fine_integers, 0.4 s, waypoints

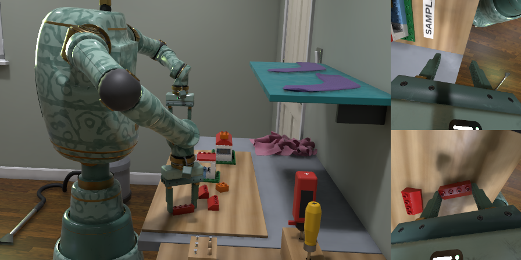R 335 -288 28, 1 0 -100, -89 -45 -1, 63. L 270 286 131, 0 1 -100, -100 2 0, 63. Base. Camera 433 -1426 551, -6 97 -25, 100 6 2
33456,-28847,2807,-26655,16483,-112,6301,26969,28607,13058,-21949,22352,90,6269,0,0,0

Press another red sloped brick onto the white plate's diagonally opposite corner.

33393,-28565,3463,-26646,16490,-113,5264,26966,28608,13054,-21951,22351,91,6270,-6,-5,-1
